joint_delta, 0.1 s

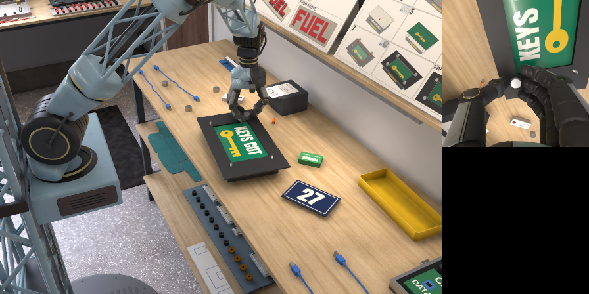R joints 18 42 49 108 -41 50 -109, 658 195 78, 0 0 -100, -95 32 0, 25, tips 0 -24 176, 30 17 177, 0 25 179, -30 17 176. Torso joints 487. Camera 98 -1019 869, 29 77 -57, 93 -37 -2

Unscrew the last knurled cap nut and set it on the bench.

R462473442501552475702508t500494499i500507501m500504499r500507501
